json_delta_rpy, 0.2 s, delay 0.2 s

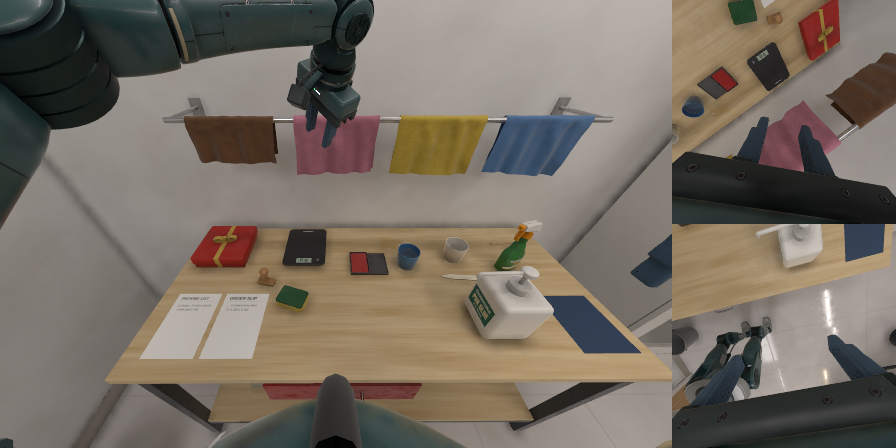R 269 -393 1242, 0 0 -100, 0 -100 0, 110. L 606 35 1288, 49 22 -84, 56 67 49, 40. Base. Head 0 38. Camera 116 0 1428, 79 0 -62, 0 -100 0

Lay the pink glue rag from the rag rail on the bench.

{"left": {"position": {"x": 18.2, "y": 8.4, "z": 4.4}, "rotation": {"roll": 3.1, "pitch": -3.1, "yaw": -5.9}}}
